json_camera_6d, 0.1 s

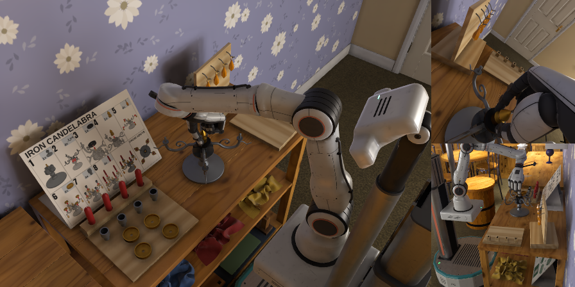R -43 -26 1388, 1 69 72, 70 -51 49, 7, tips 12 46 177, 30 85 178, 9 63 99, -14 58 88, -30 58 79. Base. Camera 1154, 1 -69 -72
{"arm": {"position": [-0.043, -0.026, 1.388], "rotation": [-0.710, -0.504, 0.492, 0.705, -0.514, 0.489], "gripper": 0.007, "thumb": [0.012, 0.046, 0.177], "index": [0.030, 0.085, 0.178], "middle": [0.009, 0.063, 0.099], "ring": [-0.014, 0.058, 0.088], "little": [-0.030, 0.058, 0.079]}, "base": [0.000, 0.000, 0.000]}

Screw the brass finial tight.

{"arm": {"position": [-0.044, -0.026, 1.388], "rotation": [-0.709, -0.505, 0.492, 0.705, -0.513, 0.489], "gripper": 0.000, "thumb": [0.023, 0.054, 0.174], "index": [0.024, 0.079, 0.176], "middle": [0.009, 0.063, 0.098], "ring": [-0.014, 0.058, 0.088], "little": [-0.030, 0.058, 0.078]}, "base": [0.000, 0.000, 0.000]}
